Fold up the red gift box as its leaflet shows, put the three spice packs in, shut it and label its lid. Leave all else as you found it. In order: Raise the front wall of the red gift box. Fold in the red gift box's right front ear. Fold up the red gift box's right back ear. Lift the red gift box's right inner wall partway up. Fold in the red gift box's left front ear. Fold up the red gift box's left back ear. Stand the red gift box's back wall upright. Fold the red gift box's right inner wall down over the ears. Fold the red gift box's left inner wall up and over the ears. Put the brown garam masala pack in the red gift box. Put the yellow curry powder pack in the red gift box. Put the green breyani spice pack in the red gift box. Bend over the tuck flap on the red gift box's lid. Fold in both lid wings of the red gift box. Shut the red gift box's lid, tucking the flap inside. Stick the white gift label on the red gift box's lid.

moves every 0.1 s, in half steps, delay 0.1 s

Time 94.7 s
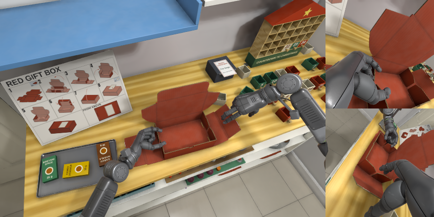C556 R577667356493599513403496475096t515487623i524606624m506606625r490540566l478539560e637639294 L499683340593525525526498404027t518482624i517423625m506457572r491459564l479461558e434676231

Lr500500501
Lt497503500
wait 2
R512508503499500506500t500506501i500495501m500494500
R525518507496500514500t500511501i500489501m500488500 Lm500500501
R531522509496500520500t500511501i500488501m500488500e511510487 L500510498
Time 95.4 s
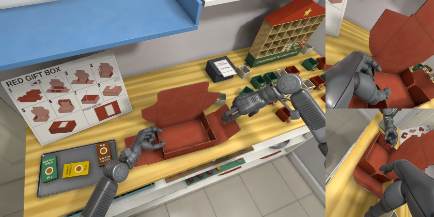C556 R579668357490599512403494475096t515491624i524602625m506602625r490540566l478539560e638640293 L499683340593525525526498404027t519482624i517423625m506457573r491459565l479461558e434676231

R529518509496500520500t500512500i500488500m500488500e509506489
R541510511496502514500t500513500i500489500m500488500
R553502514497500510500t500513500i500489500m500488500
R553506516497500510500t500513500i500489500m500488500 L498508496
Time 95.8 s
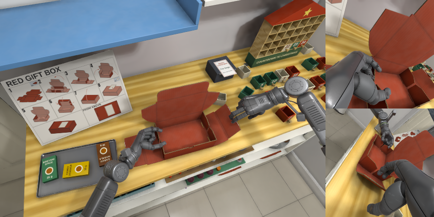C556 R587672359479597509405481476064t515507624i524586626m506586625r490540566l478539560e639640292 L500683340593525525526498404027t518482624i517423625m506457573r491459565l479461558e434676231

R541516513497500510500t500511500i500489500m500489500 L498508498498500502500
R523536507497500510500t500503500i500499500m500499500
R502546500497500512500t500499500i500498500m500499500
R479532494496500516500t500502500i500497500m500498500
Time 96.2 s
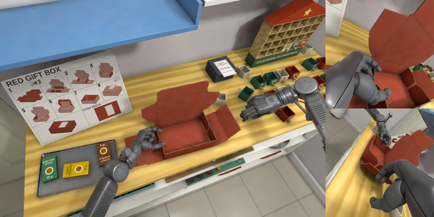C556 R594677361471595507407473476045t515517624i524577626m506577625r490540566l478539560e638643292 L499683340593526525526498404028t518483624i516423625m506457573r491459565l479461558e434676231

R461508490496500520500
R455496487496500520500t500501500m500498500
R451494485496500520500t500502500i500498500m500499500
R440496481494500517500i500500499
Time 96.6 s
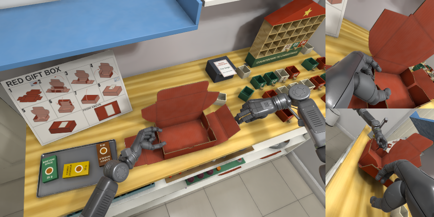C556 R586679359458591504411460477040t515519624i524573626m506573625r490540566l478539560e636648291 L499683340593526525526498404028t518483624i516423625m506457573r491459565l479461558e434676231

R426498478494500517500i500501500e495524491
R418496477496500516500i500501500
R420496475496500516500
R432496478497500512500
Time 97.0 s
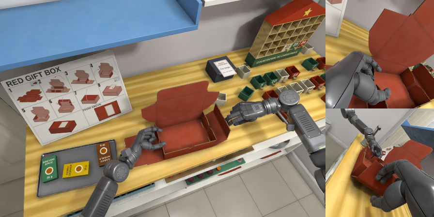C556 R571678355447585501417449479038t515520624i524574625m506573625r490540566l478539560e634653289 L500683340593526525526498404028t518483624i516423625m506457573r491459565l479461558e434676231

R442502482497500508500
R445504484500500504500
R449506486500500504500
R457506489500500500500
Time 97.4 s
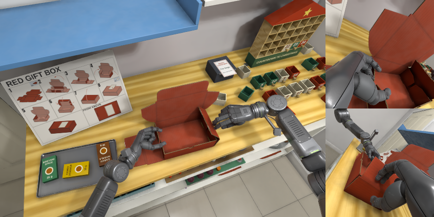C556 R559678351443582500420444480038t515520624i524573625m506573625r490540566l478539560e631657289 L499682340593526525526498404028t518483624i516423625m506457573r491459565l479461558e434676231

R466504494
R472504497502500496500
R474504497503500492500i500503501
R480506496504500482500
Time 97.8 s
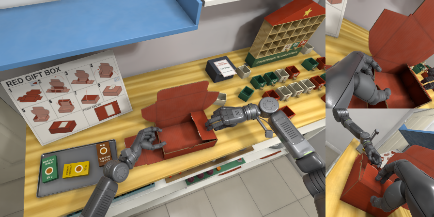C556 R553679350443582500419445480038t515520624i524572625m506573625r490540566l478539560e629658289 L499682340593526525526498404028t518483624i516423625m506457573r491459565l479461558e434676231

R486508496507500473500e507474513
R490508497510500465500i501501500
R490508497510500465500
R488508497510500465500i501500500
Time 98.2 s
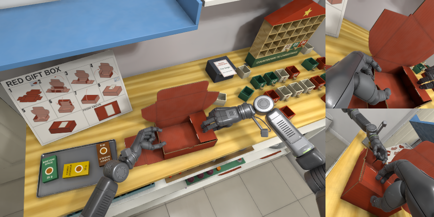C556 R550681350461592505410463477039t515520624i524575626m506573625r490540566l478539560e630652292 L499682340593526525526498404028t518483624i516423625m506457573r491459565l479461558e434676231

R488508497508500465500i500499500
R490508497508500467500 L500508498
R492510497510500467500
R492512497510500467500
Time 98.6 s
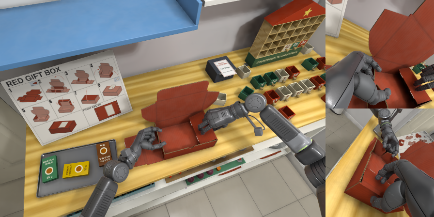C556 R550683349484598510404487476039t515520624i524574626m506573625r490540566l478539560e628648296 L499682340593526525527498404028t518483624i516423625m506457573r491459565l479461558e434676231

R492512497508500467500
R494512499508500467500
R494510499509500471500
R496506500506500481500
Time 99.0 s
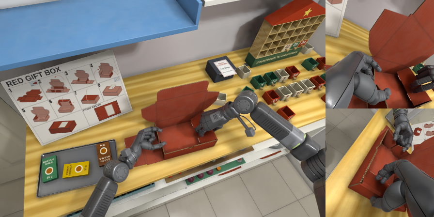C556 R549686349508598516404512475039t515520624i524573626m506573625r490540566l478539560e623644300 L499682340593526525526498404028t518483624i516423625m506457573r491459565l479461558e434676231

Ri500499500
hold
hold
hold
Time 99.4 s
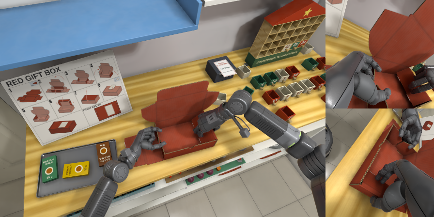C556 R549686349514597518405518476039t515519624i524573626m506573625r490540566l478539560e622644301 L499682340593526525526498404028t518483624i516423625m506457573r491459565l479461558e434676231

R500502500500500498500t501508499i499496499m500497499r500500499l501500499 L500508498500502500500
R500506500r500500498l501500498
R502508500500500496500
R502508500502500496500t500508499i500496500m500497500r500501498l500500498
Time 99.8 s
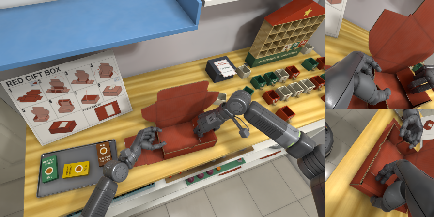C556 R549687349515597518405519476036t515521624i523572625m506572624r490540564l479539558e622644301 L499682340593525525526499403028t518483624i516422625m506457573r491459565l479461558e434676231

R502506500t500509499i500496500m500497500r500501498
R502504500t501510498i500495499m500496499 L500506498
R502504500t501511498i500495499m500495499r500500498l500501499
R502504500t501512498i500494499m500495499l500501499
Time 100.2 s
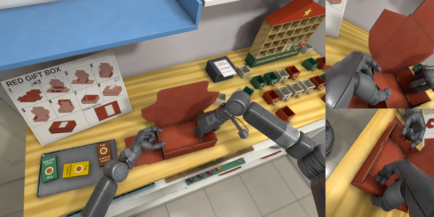C556 R550687350517597520405521476031t515524624i524570625m506570624r490541562l479539557e622644301 L499682340593525525526499403029t518483624i516422625m506457573r491459565l479461558e434676231

R502504500t501513497i499494499m500495499
Rt501514497i499494499m500495499l500500499
R500504500t501515497i499494499m500494499r500501499 L500506498
R500504500t501515497i499493499
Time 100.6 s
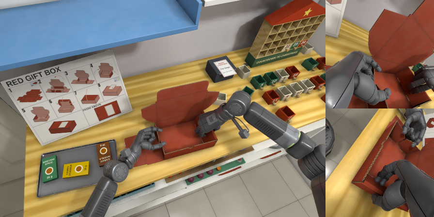C556 R550687350517597520405522476025t515527623i523566625m506567624r490541561l478540555e622644301 L499682340593526525526499403029t518483624i516422625m506457573r491459565l479461558e434676231

Rt502516496i499493498m500494498r500501499l501500499
R498506498t502517495i499493498m500493498r500500499
R498506498t502518495i500492498
R498504498t502519495m499494498r500500499l500501499
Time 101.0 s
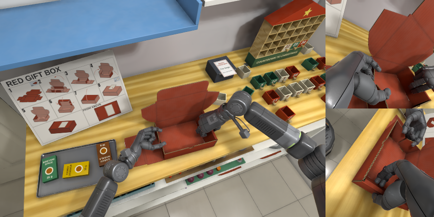C556 R551688350517597520405522477019t515529623i523563624m506563624r490542560l479540554e623644300 L499682340593526525526499403029t518483624i516422625m506457573r491459565l479461558e434676231

Rt502520494m499493497
R500504500t502522493i499492498m499492497r500501499
Rt502522493m500491497l500500499
R500506500t503523492i498490497r500500499
Rt503524491m500490496
R502506500t503525491m499489496r499500499l500500499
Rt503526490i499489496m499489495r499501499
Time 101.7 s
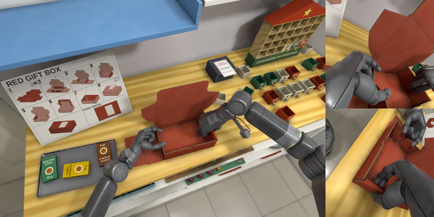C556 R551687350517597520405521476018t515531623i523563625m506563624r490542558l478541552e623644300 L499682340593525525526499403029t518483624i516422625m506457573r491459565l479461558e434676231

R502506500
R504506500497500506500t503528489i499488496m500488495r500501499
R506506501495500513500
R508506501494500517500t503529488i498487495m500487494r500500499l500501499
R506506501494500517500 L500506498500500502500
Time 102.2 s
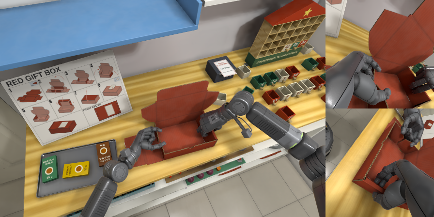C556 R552687350511598518404515476016t515532623i524563625m506563624r490543557l478541552e625645299 L499682340594525525526499403029t518483624i516422625m506457573r491459565l479461558e434676231

R504506500494498517500
R504506500494498517500t503526490i498486495m499486494r500500499
R504506500494500519500 L500506498498500500500
R504506500496500520500
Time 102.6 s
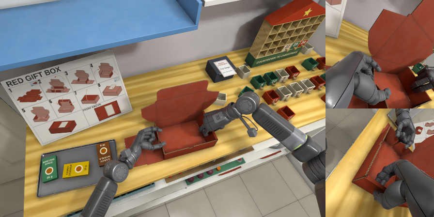C556 R552687350499599514403503475014t514535622i523563625m506563624r490543556l478542551e627647297 L499682340593526525526499403029t518483624i516422625m506457573r491459565l479461558e434676231

R502508500496500520500
R500508500494500517500t504522491i498485494m499486493
R498508498494500517500e507510491
R498506498494500519500
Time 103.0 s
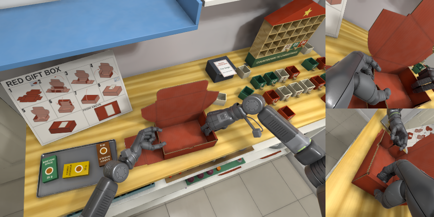C556 R553688351487598511404490476007t514539621i523560624m505561624r490543556l478542551e629649294 L500682340593526525526499403029t518483624i516421625m506457573r491459565l479461558e434676231

R498506500494500519500t504519493i498488496m500487495
R498506500494500517500
R496506498497500512500
Ri499487495m500486493 L498508500
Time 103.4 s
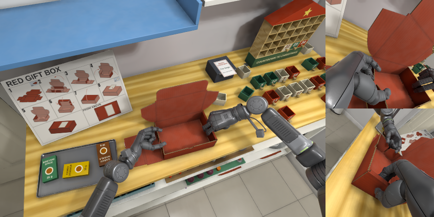C556 R554688351475597508405478476003t514541621i523558624m505560624r490543556l478542551e630651293 L500682340593526525526499403029t518483624i516421625m506457573r491459565l479461558e434676231

hold
hold
hold
R494510497503498492500t503512496i498492497m499491495
R494512497504498482500t503508498i498494497m500493495
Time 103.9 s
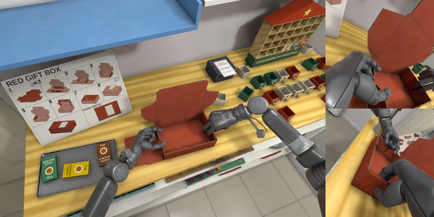C556 R554688351475596508405477476003t514540621i524558624m506559624r490543556l478542551e630651293 L500682340593526525526499403029t518483624i516421625m506457573r491459565l479461558e434676231

R494518497504500480500t502504499m500494496
R494522497504500480500t502502500i499495498m500493496
R494530497504500484500t502501501m499494498
R498532500501500488500i500498500m500496499
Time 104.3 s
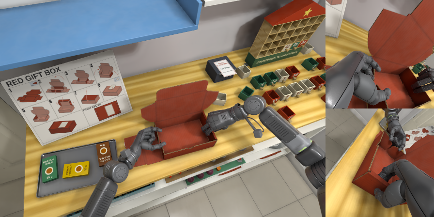C556 R553689351488599512404491475005t514537622i523557623m506558622r490543556l478542551e629649295 L499682340593526525526499403029t518483624i516421625m506457573r491459565l479461558e434676231

R500532500501500490500t502505499m500498500
R502534498501500490500t501509498m500500501
R502534498t501508498
hold
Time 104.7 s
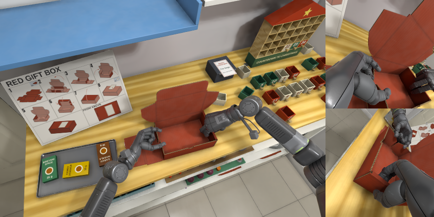C556 R553691351494599516403498475006t515536623i523557624m506557623r490543554l478542551e628649295 L499682340593526525526499403029t518483624i516421625m506457573r491459565l479461558e434676231

R502532498494500497500t501507498
hold
hold
R504518498t501503499r500500501 L500490502t497503500i500499500
R504508498t500501500i500499500m500500501 L498472502t497507500i500495500r500501501l500500501
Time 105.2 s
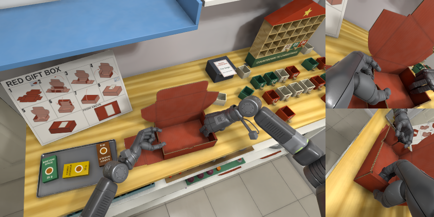C556 R553691351494599516403499475006t515536623i523557624m506558623r490543554l478542551e628649296 L499682340593526525526499403029t518483624i516421625m506457573r491459565l479461558e434676231

R502506498t500499500i500501500m500501500 L480454496t498511500i500491500m500500501
R502502498t500498500i500502500m500502500 L461446490t499510500i499491500
R502474498t500498500i500503500m500503500 L445446484
R500444498498500498500t500497500i500503500m500503500 L444452482i500498500
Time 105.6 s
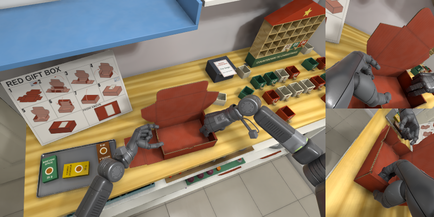C556 R553690351496599514403499475010t515534623i523559624m506559623r490543555l478542551e628648296 L494674339593526525526498403045t515494624i515412625m506457574r491460566l479461559e428671229

R498420500t500496500i500504500m500504500r500499501l500499501e504462515 L461468486
R496422498500500498500t500495501i500505501m500504501r500498504l500500503
R500450498t500495501i500505501m500504501r500497505l501499504
R500480498i500504501m500503501r500499506l501498506
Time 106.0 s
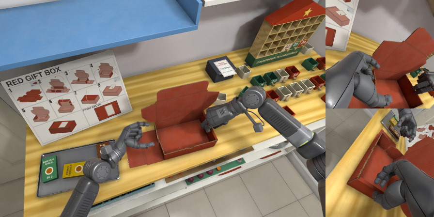C556 R552676351497599514403501475020t515530623i523564624m506564624r490541558l477542553e628642299 L487668337593526525526499403047t515496624i515411625m506457574r491460566l479461559e424669228

hold
Rm500502501r500500502l500500502
Rr500500502l501500502
Rt501499500r500500502
Rr500500502
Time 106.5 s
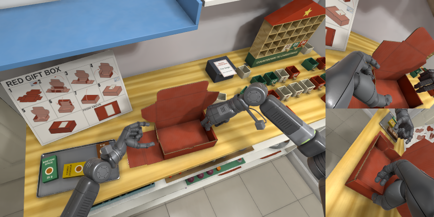C556 R552675351497599514403500475025t514527624i523567625m506567625r490541563l478540559e628642299 L487668337593526525526499403047t515496624i515411625m506457574r491460566l479461559e424669228

R502498498r500500502 L503498494
L503496492
hold
R500498496
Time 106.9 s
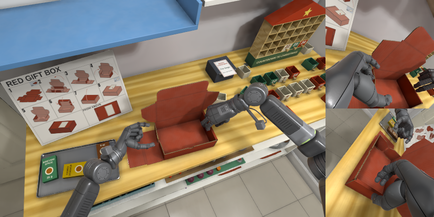C556 R553675351497599514403500475026t515526624i523567625m506567625r490541566l479540559e628641299 L488668336593526525526499403047t515496624i515411625m506457574r491460566l479461559e424669227

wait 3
Lt500501500i500498500
Lt500505501i500494500
Lt500511501i500488500
Lt500513499i500488499
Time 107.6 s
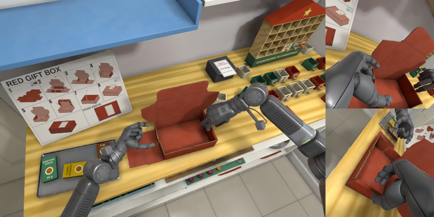C556 R553675350497599514403500475026t515526624i523567625m506567625r490541566l479540559e628642299 L488668336593526525526499403053t515499625i515406626m506457574r491460566l479461559e424669227

Lt500510498i500491498
hold
Lt500503499
hold
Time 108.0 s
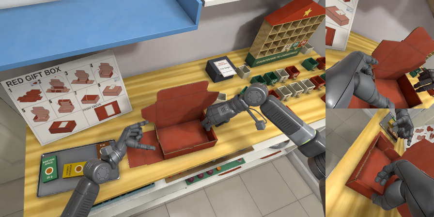C556 R553675350497599514403500475026t515526624i523567625m506567625r490541566l479540559e628642299 L488668336593526525526499403071t515512623i515395624m506457574r491460566l479461559e424669227

hold
R494498495 L500498498502502502500t500498501i500501500
R459498486498502500500 L494498497507510511500t500489502i500506502
R422502473496504500500 L488498499514518520500t500484501i500510501
R411522470496506500500 L484498498517524524500t500487498i500511500
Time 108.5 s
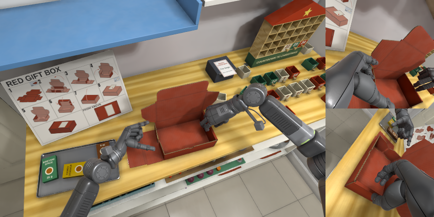C556 R547675349497599513403500476026t515526624i523567625m506567625r490541566l479540559e624643300 L487668336593530521521503402062t515505625i515400626m506457574r491460566l479461559e424668228

R423548471 L484498496519526526500t500491494i500510497
R456576481498502500500 L486498496519526526500t500491488i500510489
R485588492 L488498497519524526500t501490485i501512483
R502570498 L488498497517524526500t501490497i500507497m500500499
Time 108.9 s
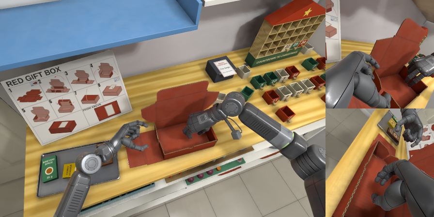C556 R534687344498599510402501478026t515526624i523567625m506567625r490541566l479540559e618650300 L484669335589545510502518402038t515490616i515417618m506457574r491460566l479461559e425667232

R502540498 L488498497517524526500t500500499i500499499m500499500
R502522498 L488498497519524526500t500500498i500500498m500499500
R500518498 L488500497519524526500t500493496i501509495m500500499r499499499l500500499
R504524498i500502501 L488500497517524526500t501484495i502517494m500500497r500500497l500500497
